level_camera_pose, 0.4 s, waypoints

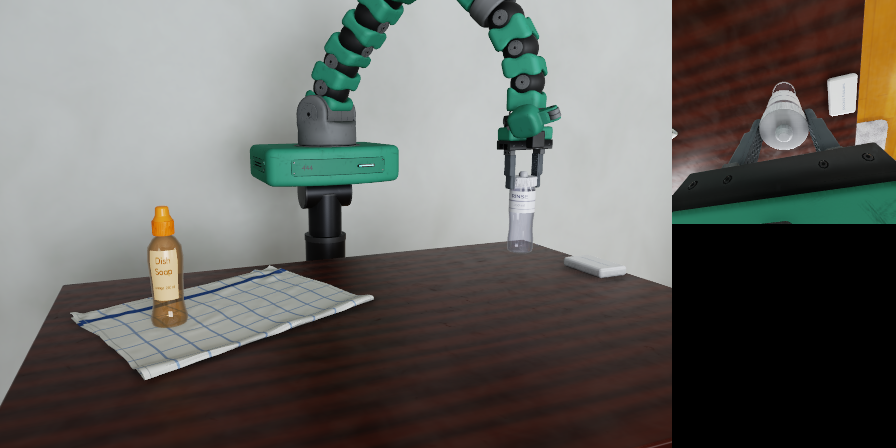R 410 145 1172, 1 100 -1, 94 -1 33, 56. Camera 347, 0 20 98, 100 1 0
R603536543501600499594499533056

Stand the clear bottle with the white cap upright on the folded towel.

R567535530500600499598500518053
